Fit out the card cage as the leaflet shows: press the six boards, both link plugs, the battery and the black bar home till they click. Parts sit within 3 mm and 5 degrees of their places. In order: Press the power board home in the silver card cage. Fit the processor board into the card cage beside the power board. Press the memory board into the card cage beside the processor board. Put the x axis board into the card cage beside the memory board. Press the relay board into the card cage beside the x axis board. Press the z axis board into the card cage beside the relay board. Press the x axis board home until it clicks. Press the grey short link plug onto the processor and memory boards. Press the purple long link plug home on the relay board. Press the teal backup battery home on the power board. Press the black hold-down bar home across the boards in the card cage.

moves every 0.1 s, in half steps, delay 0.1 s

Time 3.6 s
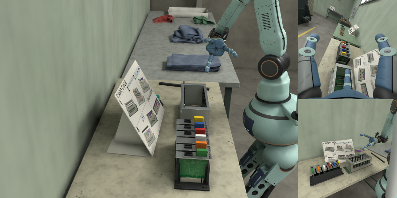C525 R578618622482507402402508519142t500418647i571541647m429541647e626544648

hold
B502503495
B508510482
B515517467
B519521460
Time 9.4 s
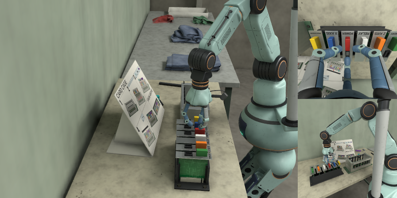C525 R549662541500600500442500418027t500479646i519511646m481511646e600556597

R502518501t500511495i486492493m514492493
R500506500t500497502i503502502m497502502
hold
Rt500503499i496497499m504498499
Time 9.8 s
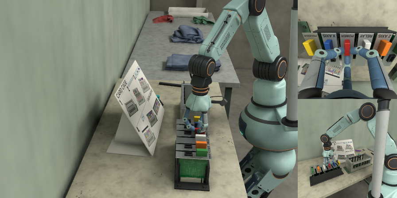C525 R549665541500600500442500418017t500483645i514508644m487508644e599557596

Rt500524487i472484480m528484480
Rt500538471i458475455m542475455
Rt500537469i459476452m539477454
Rt500532475i464477461m534480464
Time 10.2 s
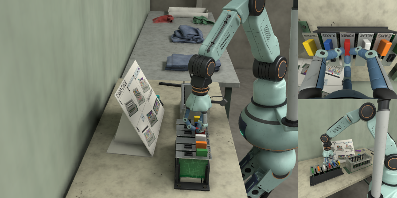C525 R549665541500600500442500418008t500487643i510507643m492505642e599557596

Rm533480465
Rt500534472i461475454m536478459
Rm536478458
Rt500535471i461474453
R502496501i461474452m537478457
R502478501
R502454501t500536470i461473450m537478456
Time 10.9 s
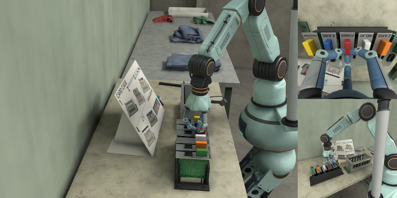C525 R549664541500600500442500418007t500487643i510508643m493505642e600556597

R500422500
R500400500
R500382500
R501380506
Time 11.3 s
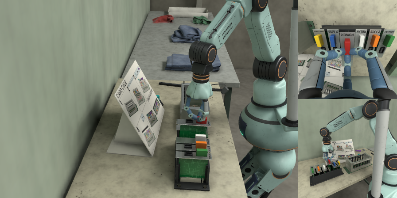C525 R549643541500600499442499418006t500487643i510508643m494504641e605552602

R504398528t500536469i461473449m535479459
R509422557
R514452589
R518480610
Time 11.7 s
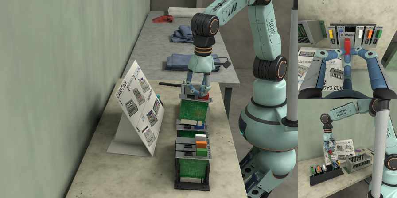C525 R551626553500600499442499418006t500487643i510508643m494504641e613546613

R519494619
R521496620
R520496617i461472448m534479460
R520496617
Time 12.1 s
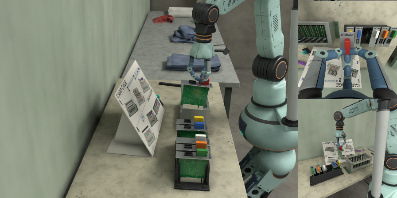C525 R555625579500600499443499418006t500487643i510507643m494504641e626542626

R519498616
R516502606
R513520584i461472447m534480461
R509536557
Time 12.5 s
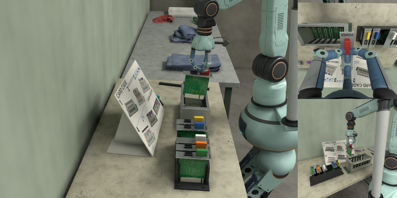C525 R559625599499600499442499418006t500487643i510507643m494504641e638540632

R504544528
R501542508t501536468m534480462
R500526500
R500508500
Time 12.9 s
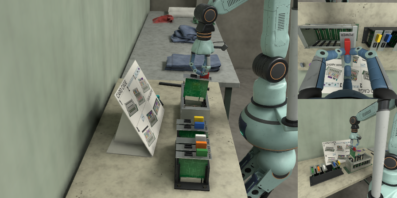C525 R560634605500600500442499418006t500487643i510507643m494504641e637540631

Rt501536468i461471446m533480463
hold
R498500499500500497500
R494506501495502491500
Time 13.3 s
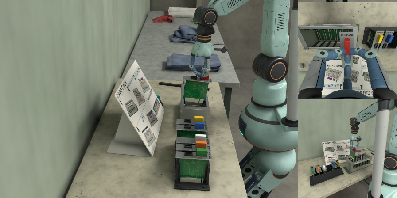C525 R560634605500600500442500418006t500487643i510507643m494504641e636540631

R492514504491502485500t501536468i461471445m533480464
R493516502493502489500
R497516500t501537468m532481465
R502516501
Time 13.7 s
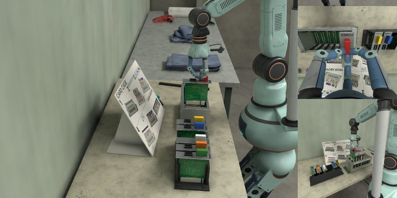C525 R559638605508600495441500419006t500487643i510507643m494504641e631541629

R502518501
R500524500
R498532499t501537467i461471444m532481466
R500544500
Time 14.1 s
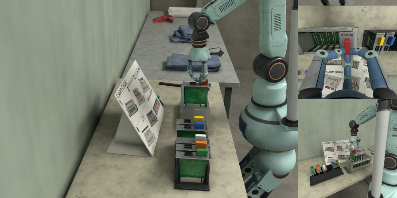C525 R559642605507600495441500419006t500487643i510507643m494504641e629541629

R500556500
R500564500t501537467i461471443m531481467
R500562500
R502554501
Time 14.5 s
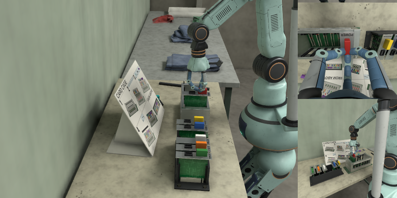C525 R559655605508600495441500419006t500487643i510507643m494505641e621543627

R502546501
R500538500t501537467m531481469
R500530500t501537466i461470442
R500526500t501537466m531482469
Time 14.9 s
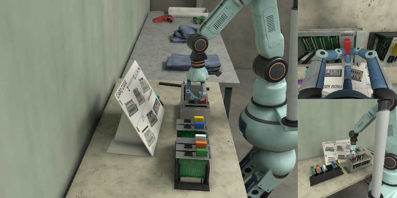C525 R559665605507600495441500419006t500488642i511507643m495504641e616544626

R502528501t500535471i459475451m535478455
R500532500
R503534500
Ri461473452m531479462
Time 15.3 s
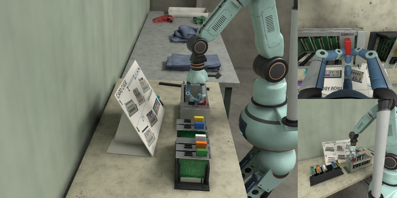C525 R557666605507600495442499419002t500489641i507511642m499503636e614544625

R512522497t500532473i467472455m529483467
Rt500532474
hold
R514520495
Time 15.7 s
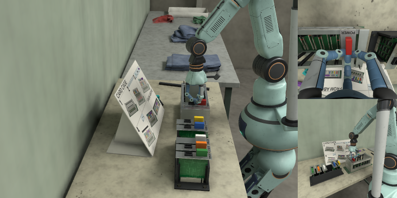C525 R557667606507600495442499418000t500490641i503511641m500501635e614545625

R514518495
R514512495
R514504495
R514496495
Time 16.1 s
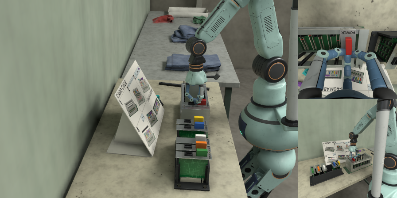C525 R557667606507600495442500418000t500490642i503511641m499501636e614545625

R514494495
Ri468472453m530482465
Rt500532472m530482464
hold
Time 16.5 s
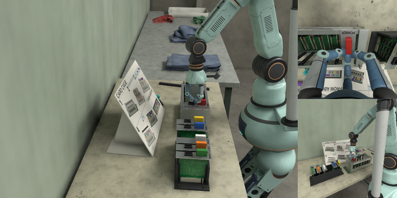C525 R557666606507600495442500419000t500490642i502511642m499501637e615544625

R512498494t500526480i472476466m524485474
Rt500510495i489490491m510494493
R512500494t500499500i501500500m499500500
Rt500497500i503501500m498501500
Rt500495500i505502501m496502501
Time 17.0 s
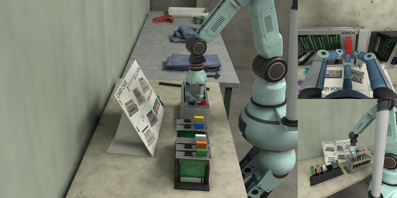C525 R558666605507600495442500419003t500488643i502513642m498502638e615544625

Rt500491502i510502502m489506505
R506498499t500489503i512503503m485509507
R503480500t500490504i514498504m483510508
R500460497t500496502m484509507
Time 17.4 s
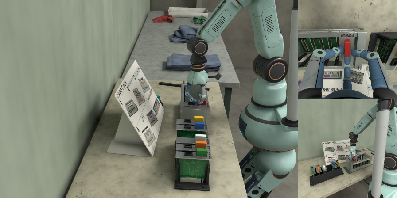C525 R559666605507600495442500419023t500478645i513516644m487508642e617544626

R495438486t500500501m492504504
R495428468502498501500t500501500i501498500m499500500
R489448433503498502500t500505499i494496498m509495497
R482478405502500504500t500501500i500499500m504498499
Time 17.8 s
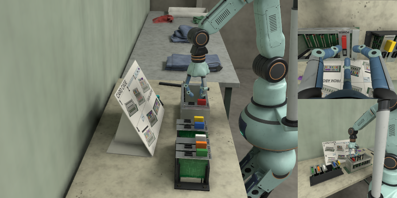C525 R558652597506600496442500419032t500476646i519511646m477513647e622542626

R478496389504500505500
R479502387504500505500
R483510395502500507500
R484520409501498506500i501501500
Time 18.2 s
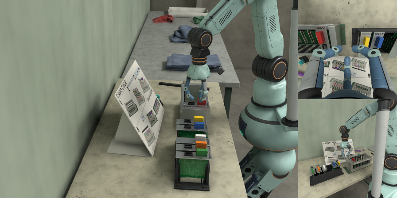C525 R553652574502600500442501419030t500477647i520511647m480512647e613545618

R489530439
R495532471499500502500
R497522490
hold
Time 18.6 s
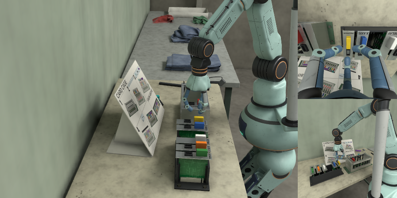C525 R552657565500600500442500418031t500477647i520512646m480512647e608548612

hold
hold
R500516500
R500530500t500501500m501500500
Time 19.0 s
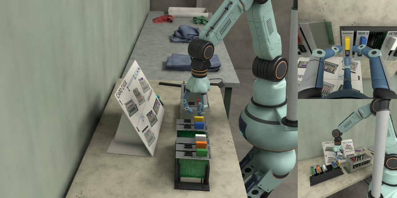C525 R552659565500600500442500418031t500477647i520512646m480512647e608548612

R500536500t500509496i490494495m511494495
R500532500t500503500i497498500m503498500
R500518500t500511495i486492493m514492493
R500506500t500497502i503502502m497501502
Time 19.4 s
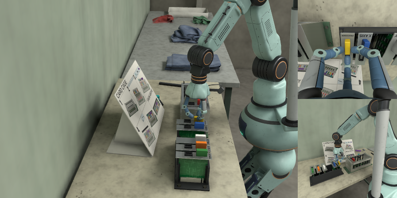C525 R551665565500600500442500418019t500482645i515509645m485509645e605550610

Rm496502502
Rt500504499i494496498m506496498
Rt500525485i470483478m530483477
Rt500539470i457475454m543475453
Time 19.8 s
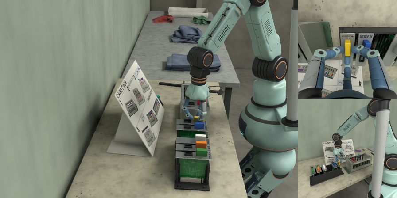C525 R551665565500600500442500418011t500485644i511507644m490506643e605550610

Rt500506498i493495497m506497497
Rt500519489i477485482m522487483
Rt500531477i464477462m535479464
Rt500536470i461475453m539477454
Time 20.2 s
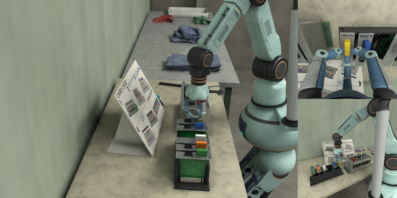C525 R551665565500600500442500418008t500486644i510508643m491505643e605550610

Rt500537468i460474449m539477451
hold
Rm539477452
Ri460473448
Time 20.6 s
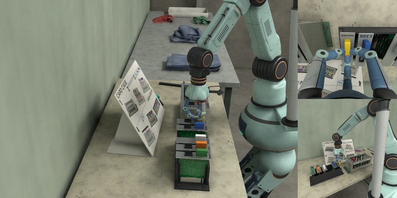C525 R551665565500600499443500418007t500487643i510508643m492505642e605550610

R502486501
R503466500
R503438500
R502412501
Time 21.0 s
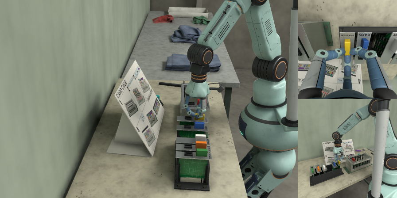C525 R551656565500600499443500418006t500487643i510508643m494504642e608548612

R500390500m537478454
R500382500
R501392516
R505404542t500535470i461472447m536479456
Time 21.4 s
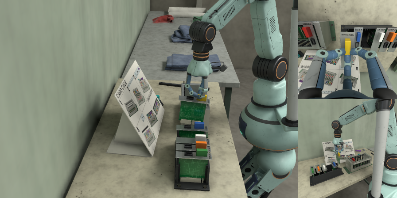C525 R552632568500600499443500418005t500488643i510508643m494504642e616544618

R514434574
R518470600
R522494616
R522500618
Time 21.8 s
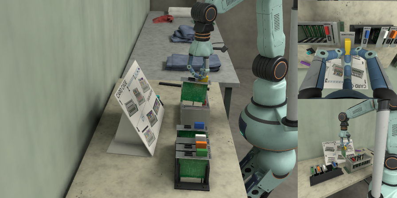C525 R555626586500600499443499418005t500488643i510508643m495504642e629541628

R520500614
R521504610i461472446m535479457
R518516595
R513532571
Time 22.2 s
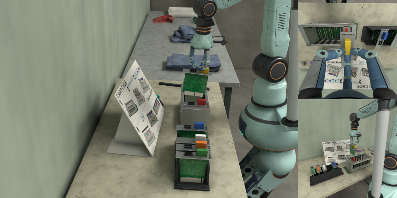C525 R560627610500600499443499418005t500488643i510508643m495504642e640540632

R507542541t501536469m535479458
R503546515
R500536503t501536469i461471445m535480459
R500516500
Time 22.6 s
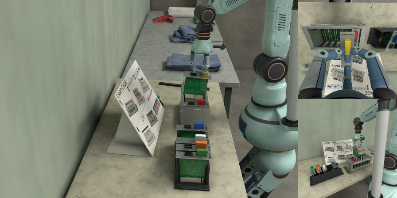C525 R561636615500600499443500418005t500488643i510508643m495504642e640540631

hold
hold
hold
R497504500496500495500t501536469i461471444m534480461
R493510502492498491500
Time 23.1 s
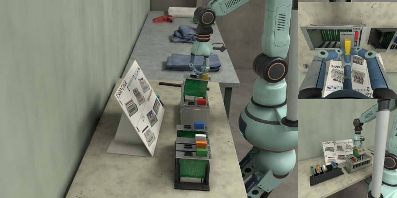C525 R561636615501600499443500418005t500488643i510508643m495504642e638540631

R492514501492498494500
R497518500
R502524501
R500536500t501536468i460471442m533481463
